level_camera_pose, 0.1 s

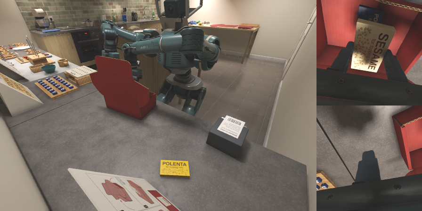R -293 333 834, -12 98 -14, 77 0 -64, 0. L -151 374 671, -8 99 -15, 86 -1 -51, 55. Base. Camera 480, -1 58 82, 100 1 0
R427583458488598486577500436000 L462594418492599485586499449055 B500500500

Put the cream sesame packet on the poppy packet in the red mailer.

L461605419491599485586500450047
